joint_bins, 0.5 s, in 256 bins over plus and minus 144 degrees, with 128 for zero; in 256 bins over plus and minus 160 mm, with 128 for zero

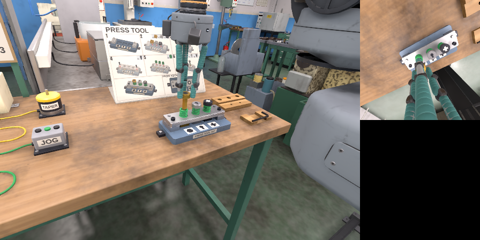R joints -47 46 28 120 -9 36 -24, 487 121 132, 1 0 -100, 27 -96 0, 28. Torso joints 843. Camera 49 396 335, 74 -45 -50, -48 -87 7

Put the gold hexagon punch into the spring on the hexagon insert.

128 128 130 128 129 126 129 40 128
